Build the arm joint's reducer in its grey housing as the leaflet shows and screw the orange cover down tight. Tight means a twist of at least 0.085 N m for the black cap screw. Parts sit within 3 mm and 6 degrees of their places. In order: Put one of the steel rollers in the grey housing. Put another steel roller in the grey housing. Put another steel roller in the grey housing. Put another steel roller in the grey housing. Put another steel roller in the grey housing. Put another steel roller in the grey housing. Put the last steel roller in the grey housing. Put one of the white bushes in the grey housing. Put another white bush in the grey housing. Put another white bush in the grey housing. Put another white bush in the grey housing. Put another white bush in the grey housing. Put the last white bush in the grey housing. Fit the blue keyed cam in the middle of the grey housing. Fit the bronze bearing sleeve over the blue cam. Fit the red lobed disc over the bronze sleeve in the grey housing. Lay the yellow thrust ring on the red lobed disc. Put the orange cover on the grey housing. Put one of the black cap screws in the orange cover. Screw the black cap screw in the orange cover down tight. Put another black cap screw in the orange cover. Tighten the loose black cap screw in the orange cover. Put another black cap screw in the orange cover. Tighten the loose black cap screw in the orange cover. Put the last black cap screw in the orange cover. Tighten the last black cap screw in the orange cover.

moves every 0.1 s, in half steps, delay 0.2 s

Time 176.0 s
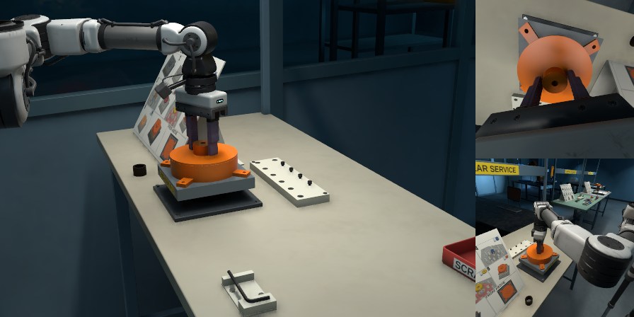C520 R479598537500600500427500569049e390539553

R511454507
R533460517500494500500
R555474528500486500500e553482502
R577490538500474500500e570486503
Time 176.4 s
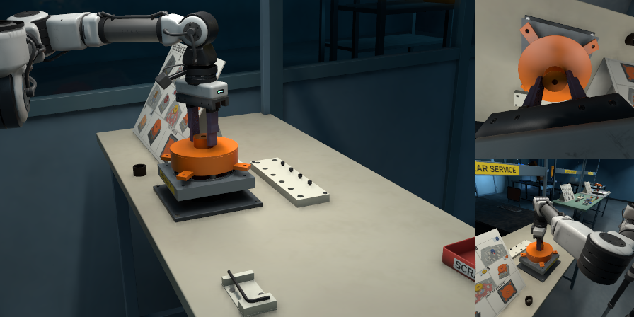C520 R480592537500600500427500569043e391536553

R582502541500466500500e572494501
R582514541501464498500e575506500
R580524541502462499500e573512497
R582536541504462495500e569520496
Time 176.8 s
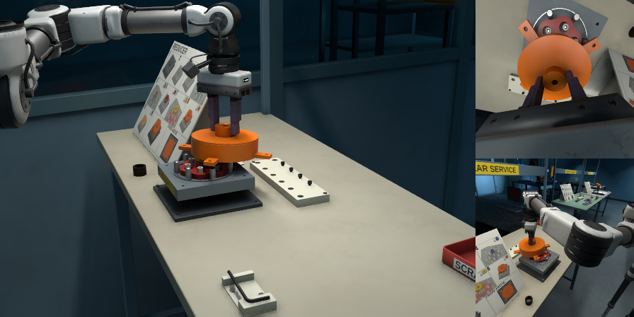C520 R493589544499600499417500556043e403534554

R575544537502462499500e572522493
R573550537501462496500e567528491
R571556536501464498500e568532488
R581562539502464492500e560536485
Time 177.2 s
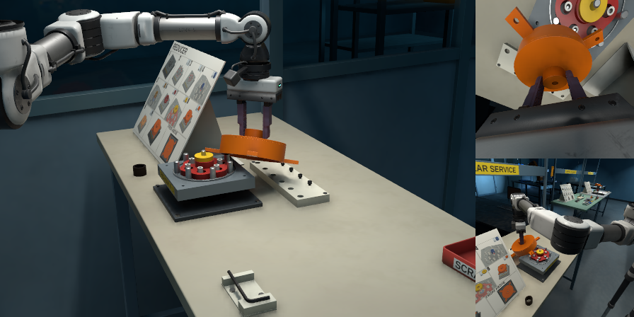C520 R508595552499600499405499533043e419537553

R574566533502470492500e561538484
R562570530502480492500
R505508504499502502500
R489508501499506502500
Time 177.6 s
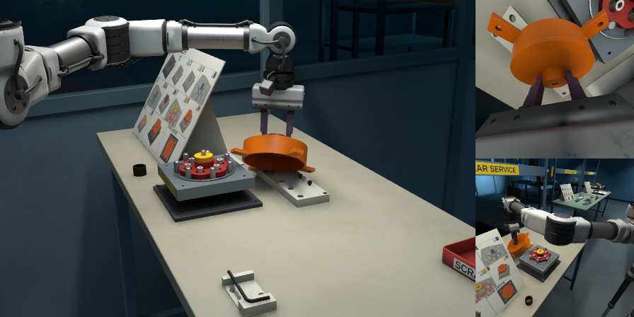C520 R519601557495600499401495510043e434541549

R507508504500500500500 B500500500
hold
hold
R505508504
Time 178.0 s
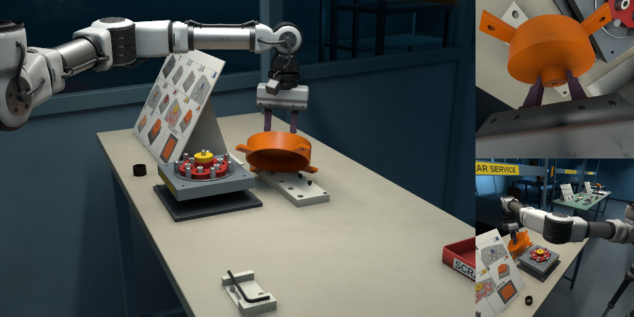C520 R521601558493600498401494509043e435541548

R503506503
R501504502
hold
R500502500
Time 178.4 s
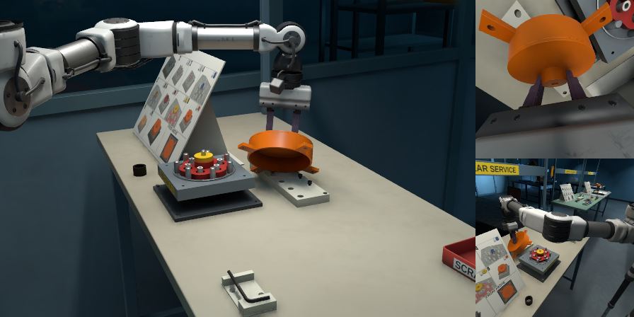C520 R521601558492600497401492508043e437541548

R498500499
R498498499
R500484500
R500468500
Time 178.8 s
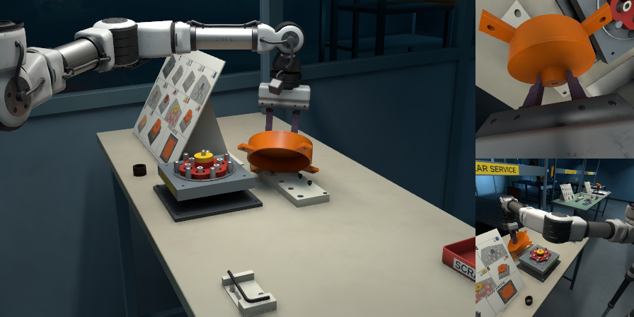C520 R521601558493600498400493507043e436541548

R498450499504496501500e501468496
R496444501507492504500e504460493
R496450501513488506500e507460491
R495462503517484507500e511466491
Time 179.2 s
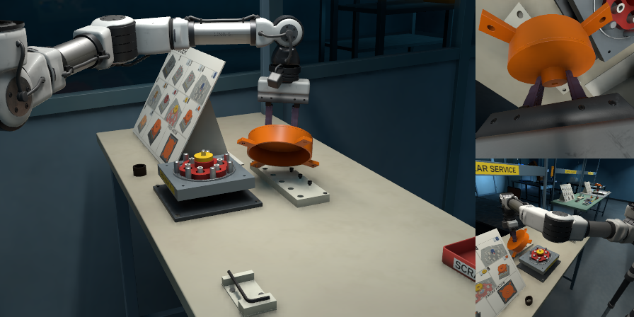C520 R521596558494600499400494507043e435538548

R492472500518482509500
R490472499519482507500
R486474498519482507500
R482474497519482505500
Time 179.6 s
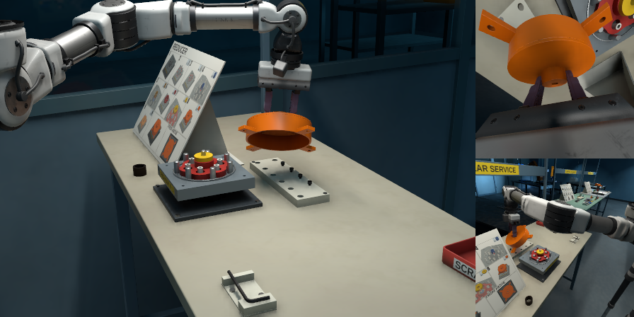C520 R520588558489599509401489495043e437531546

R481478495519482505500
R477482494519484505500
R475486491519484505500
R475488491520484503500e493472494
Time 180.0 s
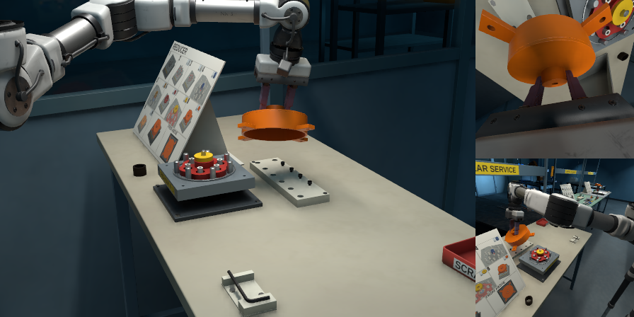C520 R517584558483596520403487481043e437526545

R475492491520482501500
R475492491520484501500
R475494491520484503500
R475494491522484502500
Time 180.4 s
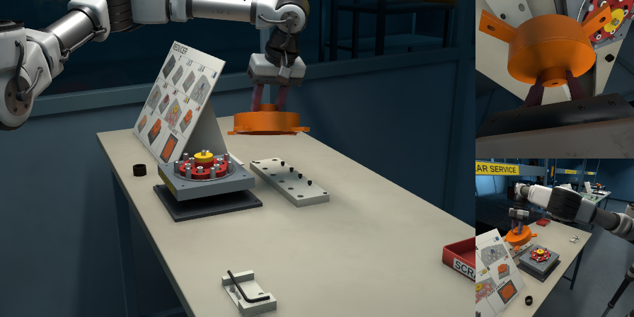C520 R512582556478592531406488468043e435521544

R476494489522484502500
R474494491523486500500
R475494491523486500500
R474494491521486500500
